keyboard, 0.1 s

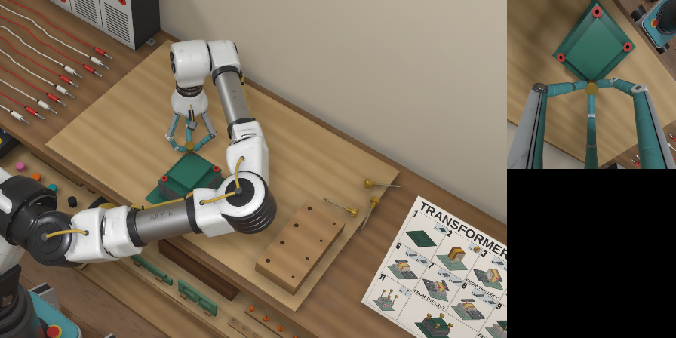R -66 1420 1115, 0 100 0, -92 0 38, 19, tips 0 -15 199, 14 8 199, -14 8 199. Base. Camera 2343, 5 80 59, 100 -6 0

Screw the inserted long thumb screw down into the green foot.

> r1 q8 x14 thumb 0 -7 2 index 11 5 4 middle -10 5 4
